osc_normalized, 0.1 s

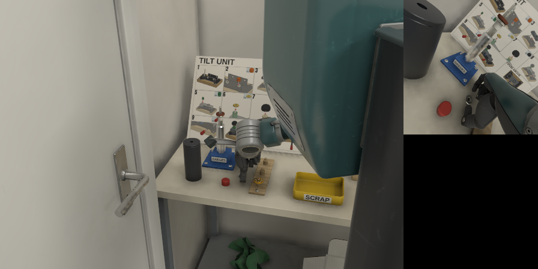R 574 28 3, 6 -1 -100, 97 -22 6, 22, tips 17 21 106, 17 72 107, 6 44 74, -10 40 66, -21 39 59. Base. Camera -420 279 666, 88 -12 -46, -16 -99 -4

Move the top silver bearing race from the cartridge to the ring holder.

[0.002, 0.001, -0.017, 0.000, 0.000, 0.000, 0.54, 0.000, 0.000, 0.000, 0.000, 0.000, 0.000, 0.000, 0.000, 0.000, 0.000, 0.000, 0.000, 0.000, 0.000, 0.000, 0.000, 0.000, 0.000]
